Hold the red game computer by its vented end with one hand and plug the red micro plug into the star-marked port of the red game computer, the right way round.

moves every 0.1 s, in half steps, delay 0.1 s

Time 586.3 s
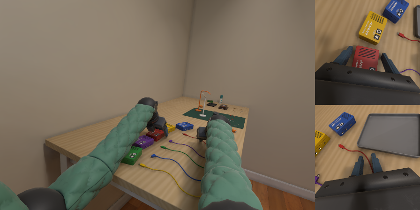C514 R569590447504564577600499496024e529552283 L511589457531575558589499454084e451576309

L500496498500500500460
L500496498500500500460
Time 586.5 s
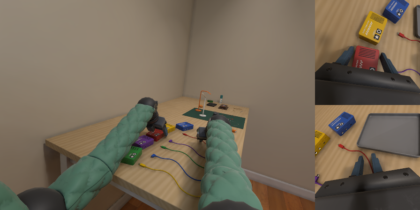C514 R568590447503564577600499496007e528552283 L511589457531575558589499454064e451575309

L502498498500500500490
L502496498500500500490
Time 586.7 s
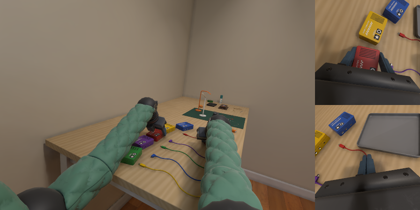C514 R569590447504564577600499496001e529552283 L511589457531575558589499454063e451575309

L502496498500500500490
hold
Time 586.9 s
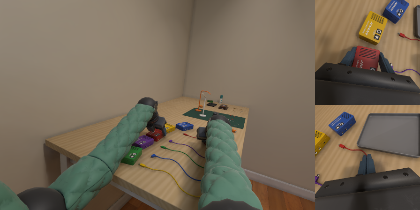C514 R569590447504564577600499496001e529552283 L511589457531575558589499454063e451575309

hold
hold
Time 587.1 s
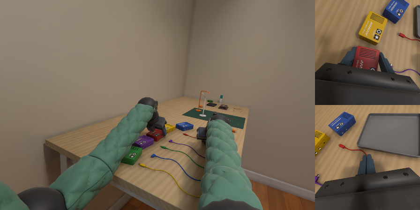C514 R569590447504564577600499496001e529552283 L511589457531575558589499454063e451575309

hold
hold
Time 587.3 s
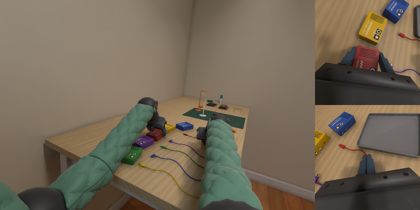C514 R569590447504564577600499496001e529552283 L511589457531575558589499454063e451575309

hold
L501496496
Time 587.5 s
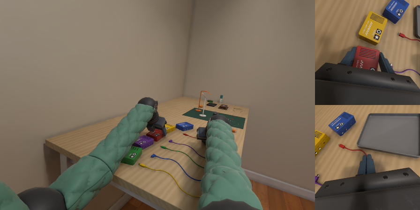C514 R569590447504564577600499496001e529552283 L511589457531575558589499454063e451575309

hold
hold
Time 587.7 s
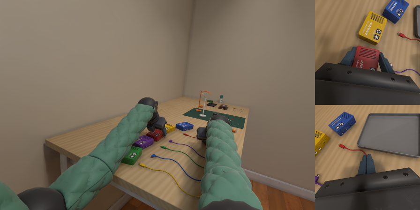C514 R569590447504564577600499496001e529552283 L512589457531575558589499454063e451575309

hold
R499490492500500502500
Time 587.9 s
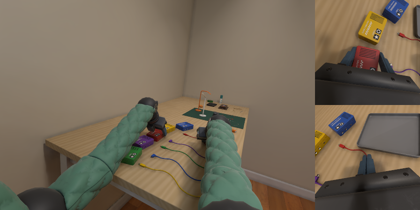C514 R569590447504564577600499496001e529552283 L512589457531575558589499454063e451575309

R498484486
R495476474500498502500
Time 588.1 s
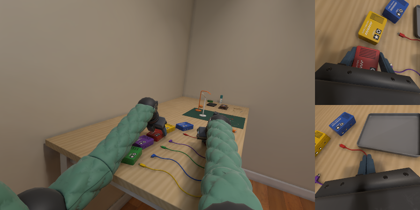C514 R569589447503564577600500496001e529552283 L512589457531575558589499454063e451575309

R489470463500496500500
R485472449500492500500
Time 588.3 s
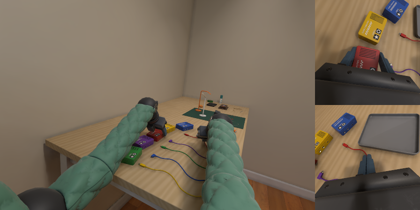C514 R567586442502564577600500497001e529558278 L512589457531575558589499454063e451575309

R484480442500486500500e515532464
R484496436500480500500e523532459
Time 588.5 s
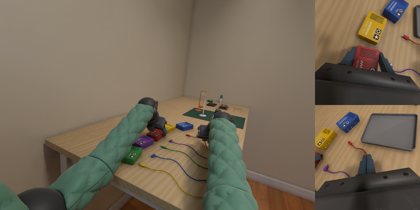C514 R566584436498564577600500502001e530564273 L512589457531575558589499454063e451575309

R484508438500474500500
R485514444500472502500
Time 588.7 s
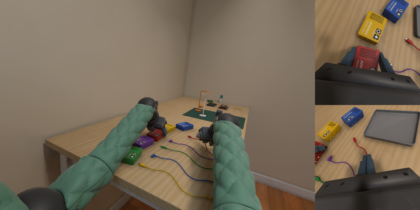C514 R564585429491564576599500511001e532568267 L512589457531575558589499454063e451575309

R486514453500474502500
R490512467500480500500
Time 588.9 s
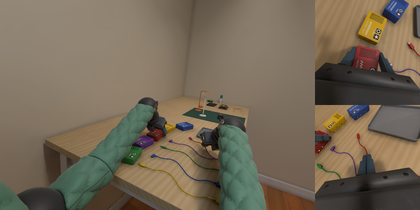C514 R562587424484564575598500521001e533571263 L512589457531575558589499454063e451575309

R495504480500488500523
R497502490
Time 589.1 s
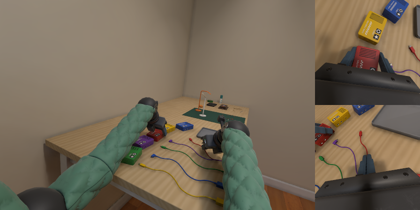C514 R562588422480564574597500526001e534572262 L512589457531575558589499454063e451575309

R497498496
hold
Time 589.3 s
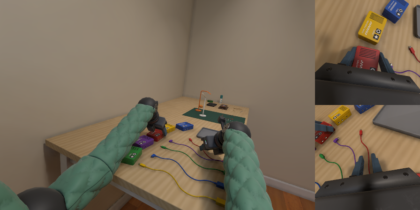C514 R562588422480564574597501526024e534572262 L512589457531575558589499454063e451575309

hold
R500488500502502500500
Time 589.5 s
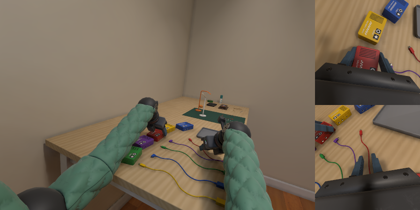C514 R562588422480564574597501526024e534572262 L512589457531575558589499454063e451575309

R499478504
R493468521504506501500
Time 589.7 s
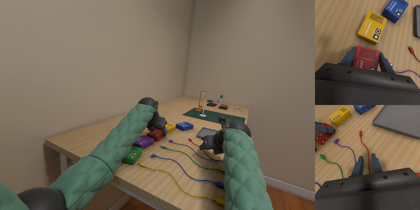C514 R562586423481564574597500525024e534572262 L512589457531575558589499454063e451575309

R487464542504510501500
R480472561504510499500
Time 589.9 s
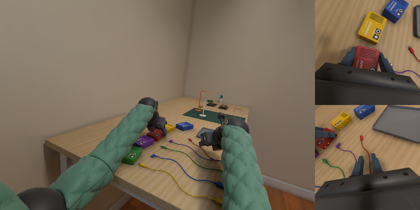C514 R561584426482563576597501522024e533571263 L512589457531575558589499454063e451575309

R477480572504508499500e485440567
R478490565504506499500e488438564
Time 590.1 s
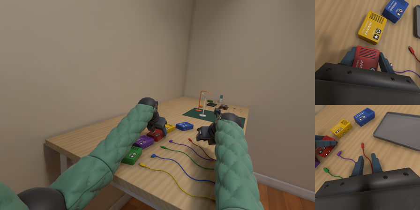C514 R558581436485561578598500519024e530565272 L512589457531575558589499454063e451575309

R484494548502506500500
R490496530502504500500
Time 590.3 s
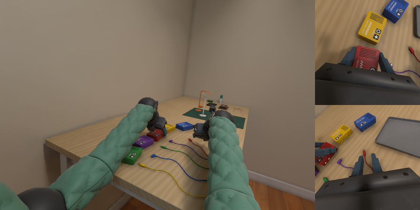C514 R557581440486561578599500517024e529562274 L512589457531575558589499454063e451575309

R492496515
R499496506
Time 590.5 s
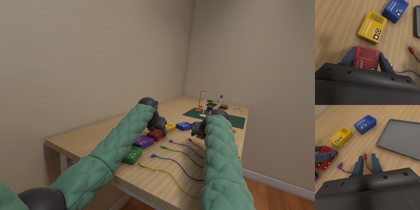C514 R555581444487560579599500516024e528559278 L512589457531575558589499454063e451575309

R500496500
hold
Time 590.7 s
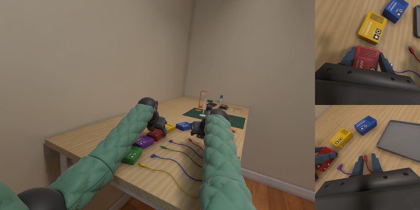C514 R555581444487560579599500516024e528558279 L512589457531575558589499454063e451575309

hold
hold
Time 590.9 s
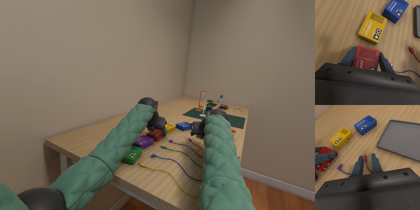C514 R555581444487560579599500516024e528558279 L512589457531575558589499454063e451575309

R499496496
hold
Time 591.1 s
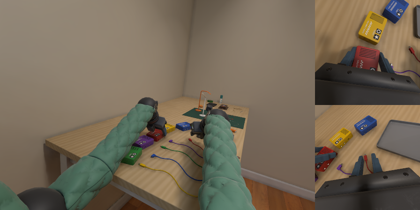C514 R555581444487560579599500516024e528558279 L512589457531575558589499454063e451575309

hold
R490500497500498502500
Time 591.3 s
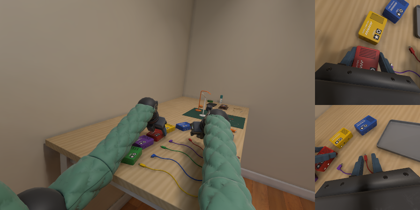C514 R555581444487560579599500516024e528558278 L512589457531575558589499454063e451575309

R481506496500496502500
R482518504500496500500
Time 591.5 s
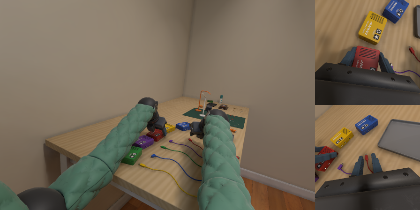C514 R554582444486560579599501517024e527558279 L512589457531575558589499454063e451575309

R488526514
R492524515502498500500
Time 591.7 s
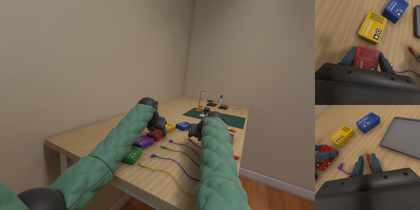C514 R552586446485560578598501518024e526557280 L512589457531575558589499454063e451575309

R495520511
R501510504
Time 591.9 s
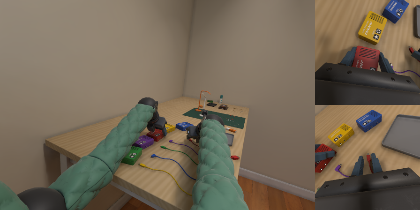C514 R551589448485560579598500519024e525556281 L512589457531575558589499454063e451575309

R500504500
R500500498
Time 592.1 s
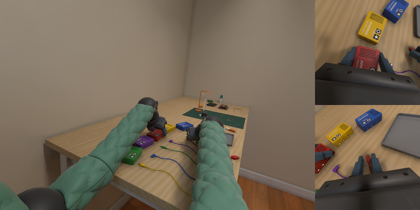C514 R551589448485560579598500519024e525555282 L512589457531575558589499454063e451575309

hold
hold
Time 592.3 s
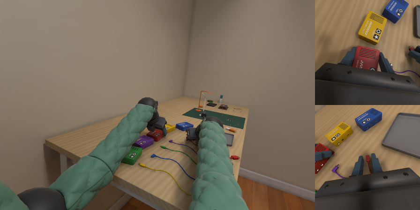C514 R551590448485560579598500519024e525555282 L512589457531575558589499454063e451575309

R499496496500500500476
hold
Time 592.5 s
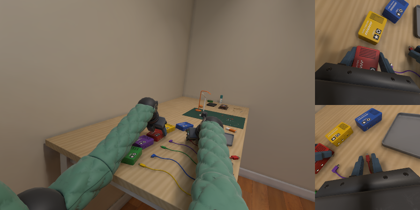C514 R551590448485560579598500519020e525555282 L512589457531575558589499454063e451575309

hold
hold
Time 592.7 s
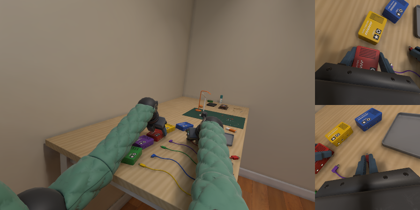C514 R551590448485560579598500519010e525555282 L512589457531575558589499454063e451575309

hold
hold
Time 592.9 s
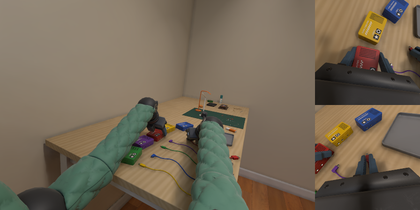C514 R551590448485560579598500519010e525555282 L512589457531575558589499454063e451575309

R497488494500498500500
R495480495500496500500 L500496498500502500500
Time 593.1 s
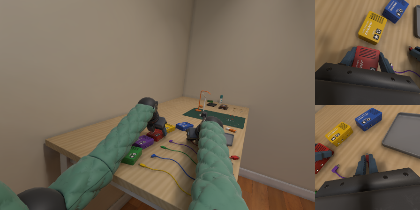C514 R551589448484560579598500519010e525555282 L512589457531575558589499454063e451575309

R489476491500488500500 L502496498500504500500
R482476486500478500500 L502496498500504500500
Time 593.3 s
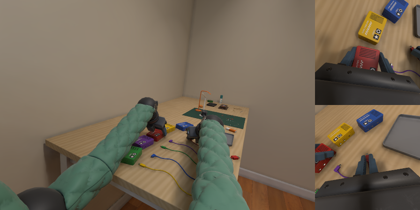C514 R550588448483560578598500521010e525555282 L512589457531575558588499453063e451575309

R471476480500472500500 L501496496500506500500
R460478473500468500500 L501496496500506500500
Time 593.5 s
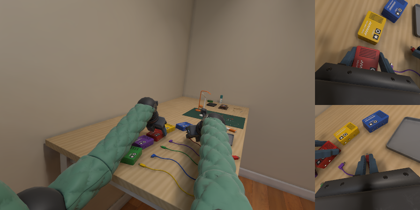C514 R548586447476560576595500530011e526555282 L512589457532575557588499452063e450575309

R449482468500466500500 L501496496500506500500
R445486467500464500500e507484509 L501496496500508500500
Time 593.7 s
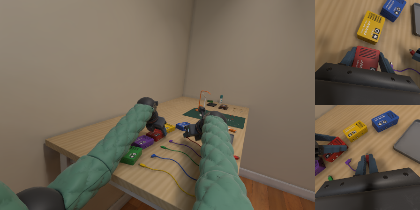C514 R543584444467560573591500542010e526555281 L512589457533575557586499450063e450576309

R441494467500466500500e506484511 L501496496500508500500
R437498468500466502500 L502496498500506500500
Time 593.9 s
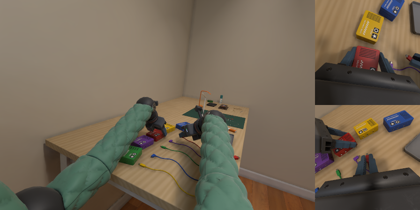C514 R537583440458560568585499553010e527556280 L512589457535575556585499447063e449576310

R436502472500464502500 L504496497500506500500
R438504476500466500500 L501496496500506500500
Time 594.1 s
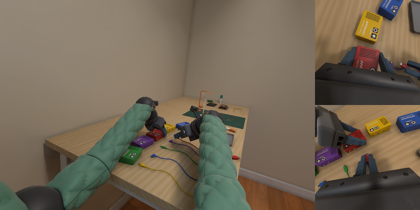C514 R528584437447560560575500566010e526557280 L512589456537575554583499445063e448576311

R443506481500468500500 L501496496500506500500
R452508486498472500500
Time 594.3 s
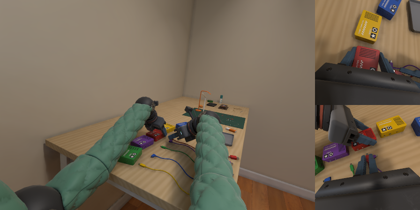C514 R523585435442560555568500573010e525557281 L512589456538575554582499443063e448576311

R461508493498480500500 L502496498500502500500
R467510498500488500500
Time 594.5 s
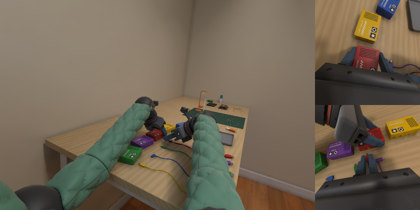C514 R517586434436561547560500580010e523554284 L513589456538575553582499442063e448576311

R478508501
R488502502
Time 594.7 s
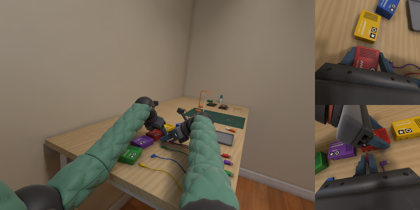C514 R515588435435560546558500582010e522553285 L513589456538575553582499442063e448576311

R496498499 L501496496
hold
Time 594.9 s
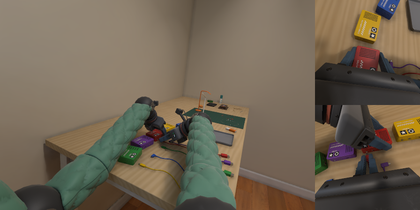C514 R514588435435561546558500581010e521553285 L513589456538575553582499442063e448576311

hold
hold
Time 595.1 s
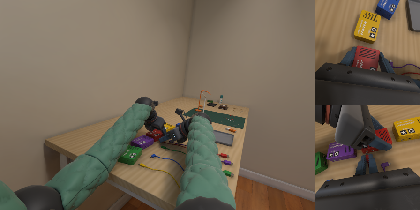C514 R514588435435561546558500581010e521553285 L513589456538575553582499442063e448576311

hold
L500496498
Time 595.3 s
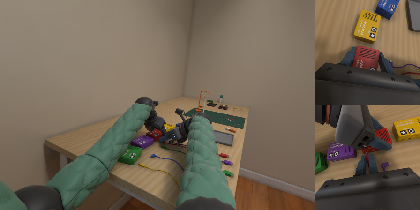C514 R514588435435561546558500581010e521553285 L513589456539575553582499442063e448576311

hold
hold
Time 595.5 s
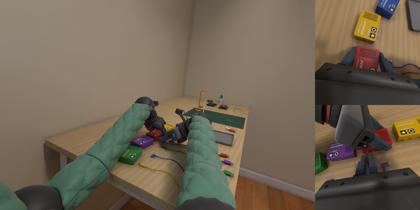C514 R514588435435561546558500581010e521553285 L513589456539575553581499442063e448576311

hold
hold
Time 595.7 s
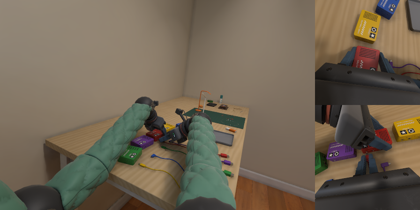C514 R514588435435561546558500581010e521553285 L513589456539575553581499442063e448576311

hold
R500496498
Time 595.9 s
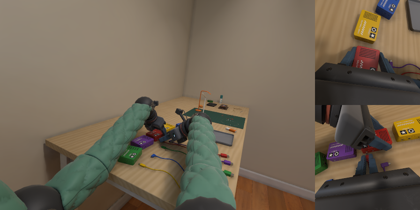C514 R514588435435561546558500581010e521553285 L513589456539575553581499442063e448576311

R496496499
R494496499
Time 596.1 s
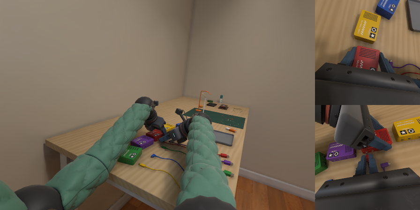C514 R514588435435560546558500581010e521553285 L513589456539575553581499442063e448576311

hold
R498496498
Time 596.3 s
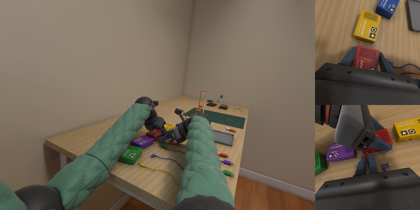C514 R513588436435561546558500581010e521552285 L513589456539575553581499442063e448576311

R496496499
R494496499
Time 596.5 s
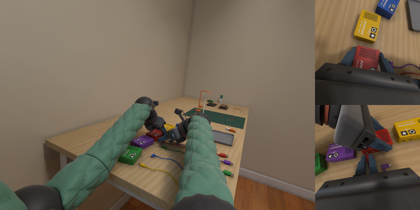C514 R513588436435561546558500581010e521552286 L513589456539575553581499442063e448576311

R492496501
R492494503
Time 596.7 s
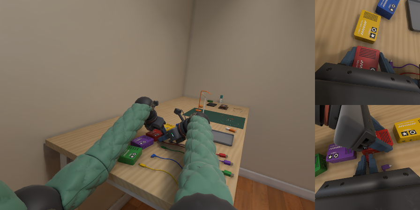C514 R512588436435561546558500581010e520552286 L512589456539575553581499442063e447576311

R490494503
R488494504
